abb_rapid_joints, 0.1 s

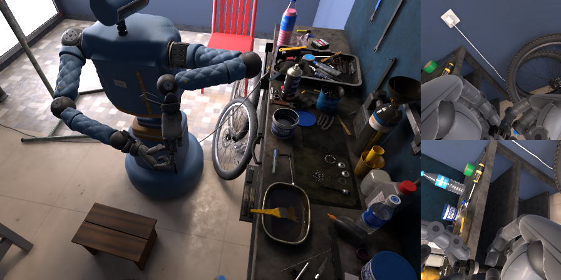R joints 81 -5 -89 71 -87 11 -93, 506 312 87, -42 91 3, 81 39 -44, 0, tips 16 37 107, 24 52 109, 6 45 63, -14 43 56. L joints 138 65 -114 132 69 -84 87, 506 305 139, 0 0 -100, -93 -36 0, 8, tips 16 -34 123, 25 -60 125, 6 -57 123, -13 -41 60. Torso joints 216. Camera 1057 563 876, -63 -13 -76, -20 98 0
T_ROB_R: MoveAbsJ [81.2,-5.5,-88.5,70.7,-86.8,11.0,-92.6], vmax, fine, tool0;
T_ROB_R: g_MoveTo 0.0;
T_ROB_R: Set_thumb [16.5,36.6,107.3];
T_ROB_R: Set_index [24.4,52.4,108.7];
T_ROB_R: Set_middle [5.6,45.0,63.4];
T_ROB_R: Set_ring [-13.6,43.0,56.4];
T_ROB_L: MoveAbsJ [138.3,65.5,-114.3,131.6,69.2,-83.9,86.8], vmax, fine, tool0;
T_ROB_L: g_MoveTo 8.5;
T_ROB_L: Set_thumb [16.4,-33.6,122.9];
T_ROB_L: Set_index [24.7,-60.0,124.5];
T_ROB_L: Set_middle [5.6,-57.2,123.4];
T_ROB_L: Set_ring [-13.3,-41.0,60.3];
Set_torso [215.8];

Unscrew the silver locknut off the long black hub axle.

T_ROB_R: MoveAbsJ [81.1,-5.6,-88.4,70.5,-86.7,11.1,-92.8], vmax, fine, tool0;
T_ROB_R: Set_thumb [22.8,51.2,102.2];
T_ROB_R: Set_index [23.4,33.4,90.7];
T_ROB_R: Set_ring [-13.5,43.1,56.4];
T_ROB_L: MoveAbsJ [137.0,54.9,-114.6,127.3,74.3,-98.0,114.5], vmax, fine, tool0;
T_ROB_L: g_MoveTo 0.0;
T_ROB_L: Set_thumb [17.9,-40.8,121.2];
T_ROB_L: Set_index [24.7,-55.1,123.1];
T_ROB_L: Set_middle [5.6,-56.1,123.0];
T_ROB_L: Set_ring [-13.3,-41.0,58.0];
